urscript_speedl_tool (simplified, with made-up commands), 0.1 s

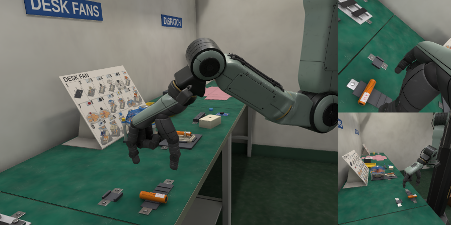R -51 263 575, 0 100 1, -92 -1 40, 53, tips 19 7 149, 19 105 150, 8 52 90, -13 48 80. Base. Camera 1156, -1 25 97, 100 6 0

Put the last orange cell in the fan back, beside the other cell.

speedl(in_tool([0.057, -0.015, 0.103, 0.00, 0.00, 0.00]), a=5)
rq_move(137)
set_thumb([0.000, 0.000, 0.000])
set_index([0.000, 0.000, 0.000])
set_middle([0.000, 0.000, 0.000])
set_ring([0.000, 0.000, 0.000])
set_base([0.000, 0.000, 0.00])
